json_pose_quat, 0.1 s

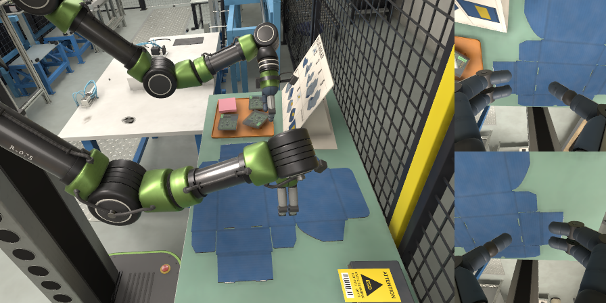R 652 -147 195, 0 8 -100, 0 -100 -8, 48, tips 0 -33 129, 12 32 131, -12 32 131. L 653 203 195, -1 -9 -100, 0 -100 9, 48, tips 0 33 129, 12 -32 131, -12 -32 131. Base. Camera 577 -667 788, -7 77 -64, 100 0 -10
{"right": {"position": [0.652, -0.147, 0.195], "rotation": [0.041, -0.999, 0.001, 0.002], "gripper": 0.048, "thumb": [0.000, -0.033, 0.129], "index": [0.012, 0.032, 0.131], "middle": [-0.012, 0.032, 0.131]}, "left": {"position": [0.653, 0.203, 0.195], "rotation": [0.043, 0.999, -0.001, -0.003], "gripper": 0.048, "thumb": [0.000, 0.033, 0.129], "index": [0.012, -0.032, 0.131], "middle": [-0.012, -0.032, 0.131]}, "base": [0.000, 0.000, 0.000]}

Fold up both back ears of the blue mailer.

{"right": {"position": [0.652, -0.147, 0.166], "thumb": [0.000, -0.034, 0.129], "index": [0.012, 0.033, 0.130], "middle": [-0.012, 0.033, 0.130]}, "left": {"position": [0.653, 0.203, 0.165], "rotation": [0.044, 0.999, -0.001, -0.002]}}
